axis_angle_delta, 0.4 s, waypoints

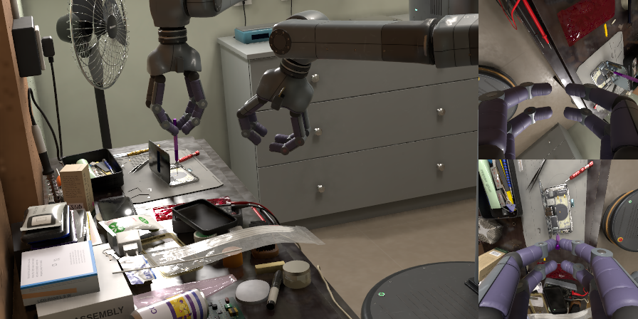R 743 19 144, 6 0 -100, -100 -4 -6, 2, tips 22 -11 175, 22 10 175, -22 13 175, -22 -12 175. L 570 97 94, 28 -32 -91, 78 -48 41, 20, tips 22 19 156, 22 -19 156, -22 -19 156, -22 19 156. Camera 992 1533 564, -23 -92 -32, -96 27 -8

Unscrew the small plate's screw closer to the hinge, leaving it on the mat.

right position: -1.7 1.3 -0.3; rotation: 0.04 0.04 -1.00 45.3; gripper: 0.0; thumb: 0.0 1.0 -0.4; index: 0.0 -1.5 -0.6; middle: 0.0 0.0 0.0; ring: 0.0 0.0 0.0
left position: 0.0 0.0 0.0; gripper: 1.9; thumb: 0.0 0.0 0.0; index: 0.0 0.0 0.0; middle: 0.0 0.0 -0.1; ring: 0.0 0.1 0.0
